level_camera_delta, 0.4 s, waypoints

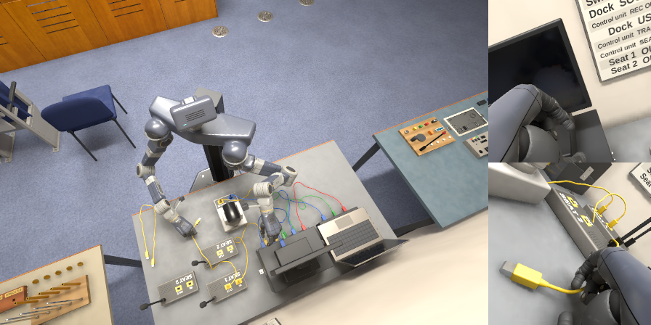R -309 1468 250, 15 96 -22, 78 -25 -57, 17, tips 17 25 106, 17 70 108, 6 43 74, -10 40 66, -22 39 60. L 97 1161 160, -13 88 -45, -49 34 80, 16, tips 15 -25 124, 16 -69 125, 6 -43 74, -10 -40 66, -22 -39 59. Base. Camera 1477, 0 90 43, 100 0 0

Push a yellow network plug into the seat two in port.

R493422510500500500501t500500501i500500500m500500500r500500500l500500500 L500500500500500500501t500499500i500500500m500500500r500500500l500500500 B500500500
